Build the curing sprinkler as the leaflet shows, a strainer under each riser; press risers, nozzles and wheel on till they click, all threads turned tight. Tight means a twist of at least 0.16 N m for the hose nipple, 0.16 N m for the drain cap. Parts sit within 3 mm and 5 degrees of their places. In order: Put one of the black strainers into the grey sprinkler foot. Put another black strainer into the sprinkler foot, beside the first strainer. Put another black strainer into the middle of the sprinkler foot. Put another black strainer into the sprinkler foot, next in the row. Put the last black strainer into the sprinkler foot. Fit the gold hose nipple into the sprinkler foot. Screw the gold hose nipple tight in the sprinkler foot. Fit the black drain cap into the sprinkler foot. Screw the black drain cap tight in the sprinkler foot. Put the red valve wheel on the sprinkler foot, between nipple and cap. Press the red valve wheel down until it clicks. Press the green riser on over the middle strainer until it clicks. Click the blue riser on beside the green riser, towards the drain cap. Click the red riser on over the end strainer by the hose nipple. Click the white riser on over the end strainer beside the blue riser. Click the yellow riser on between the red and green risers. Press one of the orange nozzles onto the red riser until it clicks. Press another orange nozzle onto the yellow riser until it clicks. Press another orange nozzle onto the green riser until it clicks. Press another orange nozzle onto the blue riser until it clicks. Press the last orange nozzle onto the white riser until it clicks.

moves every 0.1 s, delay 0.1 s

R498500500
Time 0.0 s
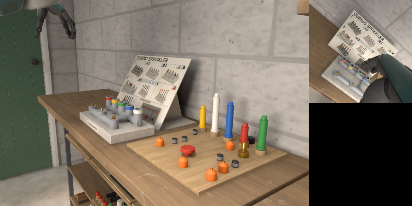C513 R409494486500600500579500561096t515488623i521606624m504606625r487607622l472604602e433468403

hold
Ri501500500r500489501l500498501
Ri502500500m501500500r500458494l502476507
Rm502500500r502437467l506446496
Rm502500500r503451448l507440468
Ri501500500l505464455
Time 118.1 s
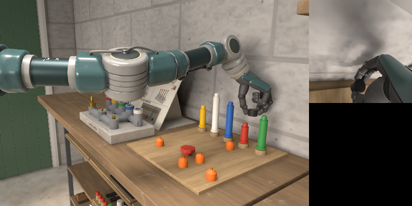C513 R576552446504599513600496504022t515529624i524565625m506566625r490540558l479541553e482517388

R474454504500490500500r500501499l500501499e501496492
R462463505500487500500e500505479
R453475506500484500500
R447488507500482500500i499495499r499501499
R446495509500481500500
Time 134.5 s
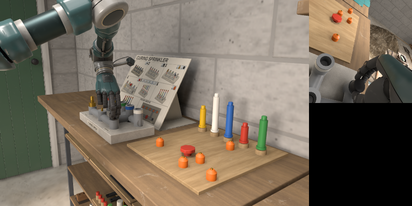C513 R463560463500600500525500403022t514529624i524566625m506566625r490542556l478541551e467477414

R500501498500555500500t504513497r500501500
R500501498500555500500
R499501498501554500500
R500501498501554500500
R500501498501555500500
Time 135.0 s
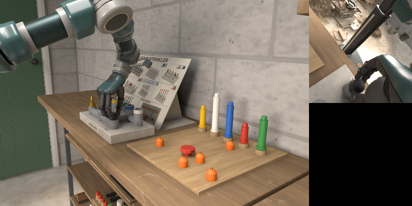C513 R463560463500600500443500418022t516529624i524566625m506565625r490543556l478541551e470480411

R500500498500555500500
R500500498500555500500
R500500498500553500500
R499500498501544500500
R499500498501532500500t501513497
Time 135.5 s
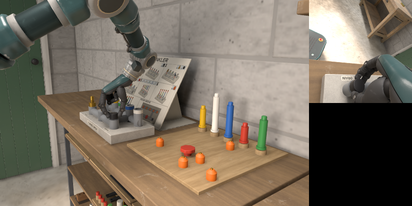C513 R464560463500600500400500505022t516528624i524566625m506565625r490543556l478541551e470472399

R499500498501517500500
hold
R499500499500501500500
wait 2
Rt501506498i500498499m500498499
R499501499t500499500i500501500m500501500
hold
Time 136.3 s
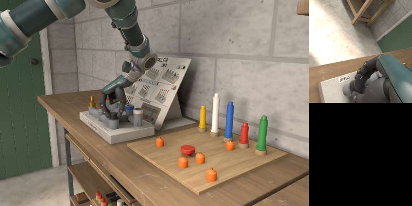C513 R464560462500600500403500526023t515528624i524566625m506565625r490543556l478541551e468468394

Rt500499500i500502500m500502500
Rt500498500i500502500m500502500
Rt500497500i500504500m500503500
R499499499t500494500i500505500m500506500r500499504l500499503
hold
Rr500497504l501497504
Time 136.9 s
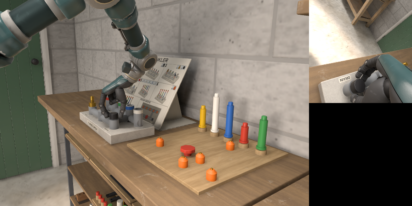C513 R463561462500600500403500526035t515522624i524572625m507572625r490542559l478541553e468468394

Rr500497504l501499504
Ri500501500r500498503l501499504
Rl500501503
R500499499500494500500r500500502l500500502
R500499499500483500500
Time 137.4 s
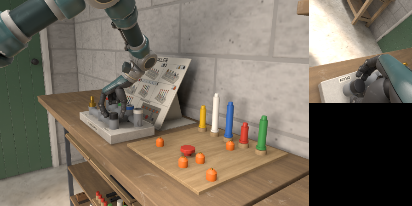C513 R463561462500600500403500526039t514520624i524574625m507573625r490539563l479539558e468468394

R499499500500469500500r500501501
R499500500500456499500r500501501
R498500500499449499500r500501501
R498500499499446500500
R498500499499446500500
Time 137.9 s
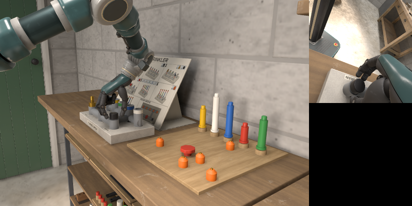C513 R464560463500600501408501460039t514520624i524574625m507574625r490540566l478539559e471475403

R498500499499446500500
R498500499499446500500
R499500498500447500500e495503516
R499499498500447499500e488486515
R499498498500446499500
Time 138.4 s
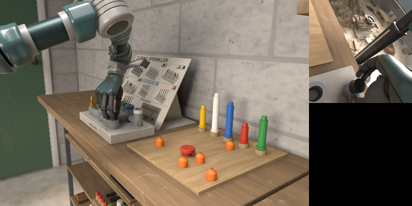C513 R463561462499600501479500402039t514520624i524574625m507574625r490540566l478539559e470483413

R498499499500446500500
R499500499500446500500
R499499499500446500500e496485490
R499499498500446499500
R499498498500447499500
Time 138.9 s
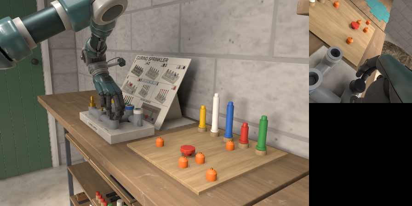C513 R463561463499600501560501420039t514520624i524574625m507574625r490540566l478539559e467475413

R499499498500447500500e503489472
R499499499500447500500
R500499499500446499500
R500498498500446499500
R499498498500446499500
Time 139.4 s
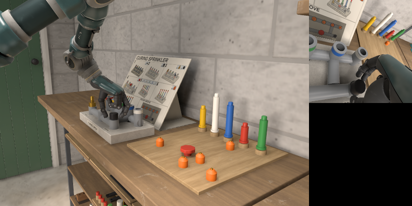C513 R463561462500600500599500512039t514520624i524574625m507574625r490540566l478539559e466466398

R499499498500447500500
R500499499500447500500
R501499499500449500500
R501499499500454500500
R501498500501458500500e477475508
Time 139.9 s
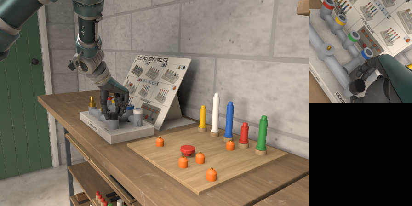C513 R463561462501600500551500586039t514520624i524574625m507574625r490540566l478539559e463459379

R500498500501465500500
R500499500500472500500
R500499500500483500500
hold
hold
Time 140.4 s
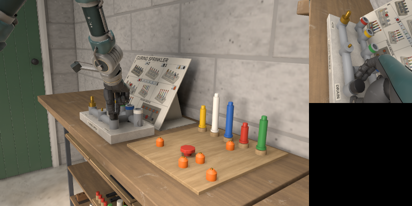C513 R463560462501600500504500600039t514520624i524574625m507574625r490540566l478539559e452448387

hold
hold
Rt501506500i500496500m500495500
Rt501511500i500490500m500490500
Rt500502500i500498501m500499501
Rt500505499i500498500m500499500r500500499l500500499
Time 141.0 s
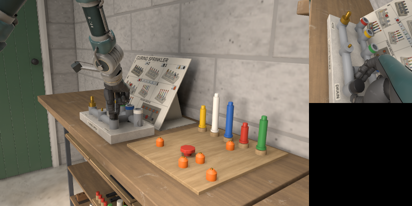C513 R463560462501600500504500600033t515523624i524571625m507571625r490540566l478539559e452448387

Rt500508498i499497499m500497499r500500497l501500497
Rt501514497i499493499m499493498
Rt501510498i499495499m500495499r500500497l501501497
Rr500500497
R499499500500506500500i500495499l500500498
R499499500500516500500r500500497l500500498
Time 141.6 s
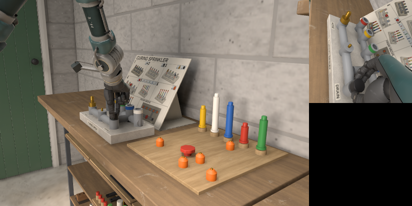C513 R463560462501600500504500600023t515529624i523567625m506567625r490540561l479540555e452449387

R499499500500528500500t501510497l500501498e522520477
R500500500500540501500t502512497m499495498r500501497l500501498e526527480
R500500500501548501500t502513497i499495499l500501498
R499500501500552500500t502514496i499493498m499494498e517519517
R499500501500554500500r500501499l500501499
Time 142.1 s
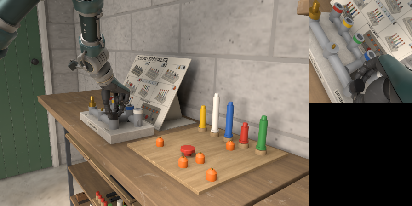C513 R463560462499600501554500584022t515529624i524567625m506566625r490541558l478541552e462458378

R500501501499555500500
R500501501499555500500
R500501501499555500500t504515496r499501499
R500501500499555500500e505522542
R500501500499555500500e502519538
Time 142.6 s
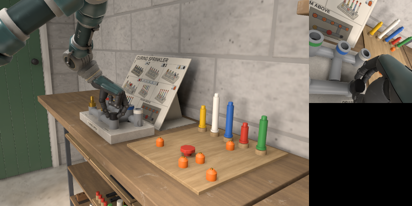C513 R463561462499600501600501506022t513529624i524565625m506565625r490542556l478542551e467466397

R500501500499554500500e498515535
R500501500499554500500
R500501500500555500500
R500501499500555500500
R500501499500555500500
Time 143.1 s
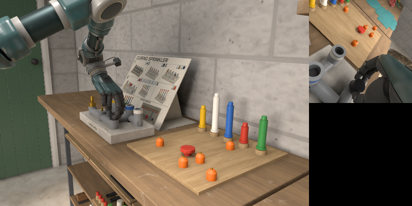C513 R463561462499600500570501429021t514529624i524566625m506565625r490542556l478542551e467475412

R500501499500555501500
R500501499500555501500e505511501
R500501498500555500500
R500501498500555500500
R500501498500555500500
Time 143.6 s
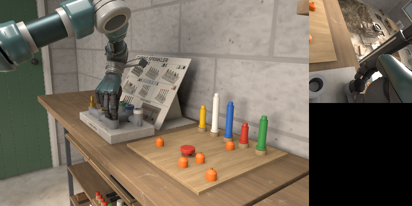C513 R463561463499600500474500404021t514529624i524566625m506565625r490542556l478542551e469480414

R500501498500555500500
R500500499500555500500
R499500499501554500500
R499500498501555500500
R499500498500551500500
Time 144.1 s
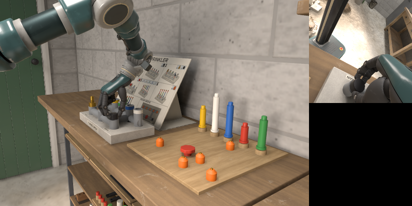C513 R464561463499600500406499465021t515529624i524566625m506565625r490542556l478542551e471476404

R500500498500541500500
R500500499500528500500
R499500499501514500500
R499500499501505500500t505514496i498493498r500501500
hold
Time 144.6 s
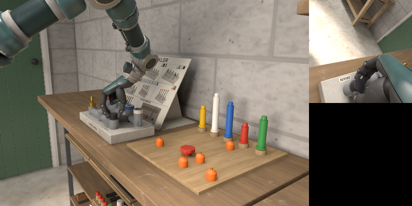C513 R464561462499600500403499526021t514529624i524566625m505565625r490542556l478542551e468468395

hold
Rt502509498i499496499m501497499
Rt500502500i500499500m500499500
Rt499499500i500501500m500501500
Rt499499500i500501500m500502500
Rt500499500i500502500m500503500
Rt500498500i500503500m500503500
